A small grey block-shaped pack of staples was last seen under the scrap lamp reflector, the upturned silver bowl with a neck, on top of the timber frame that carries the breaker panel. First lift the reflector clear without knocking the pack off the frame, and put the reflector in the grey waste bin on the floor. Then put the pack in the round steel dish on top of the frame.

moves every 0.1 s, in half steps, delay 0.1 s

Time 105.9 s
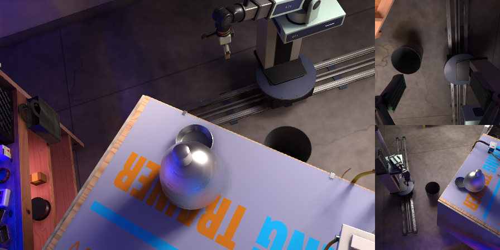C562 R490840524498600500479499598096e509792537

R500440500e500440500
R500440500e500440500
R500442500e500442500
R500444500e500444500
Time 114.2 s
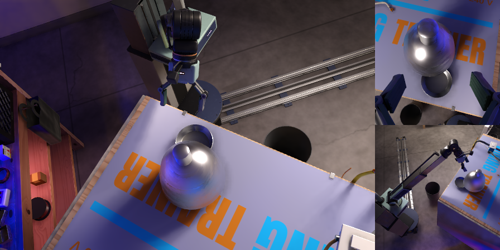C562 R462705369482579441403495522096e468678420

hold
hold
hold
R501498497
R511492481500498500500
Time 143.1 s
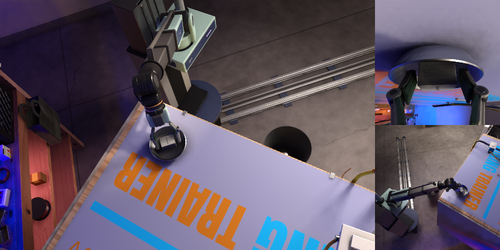C562 R438768370516581444596500527066e429735423

R494448523
R491422536
R488404547
R485394557
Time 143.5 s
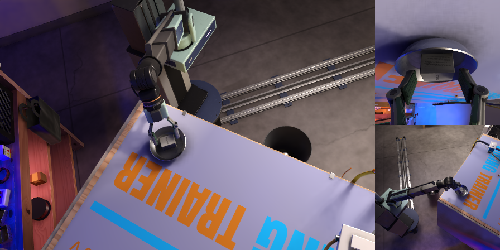C562 R437759374516581444596500527066e428726427

R482394561
R481398564
R484412556
R487430545
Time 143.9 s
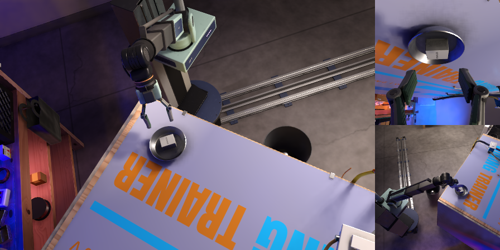C562 R435743384516581444596500527066e426712435

R491452531
hold
hold
hold
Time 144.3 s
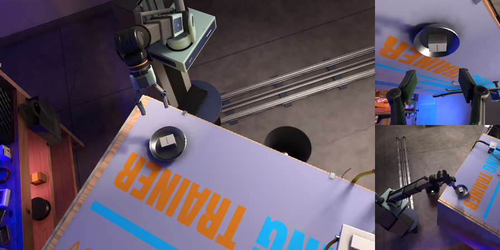C562 R433735389516581444596500527066e425706438

hold
hold
hold
hold
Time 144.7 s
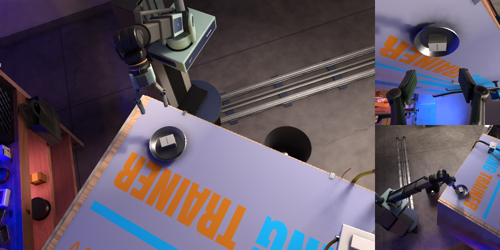C562 R433735389516581444596500527066e425706438

hold
hold
hold
hold
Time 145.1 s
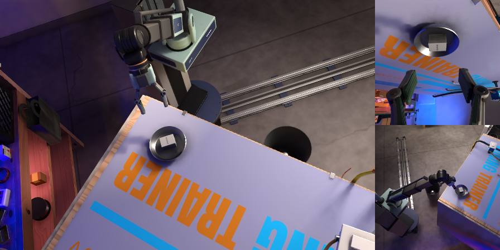C562 R433735389516581444596500527066e425706438

done
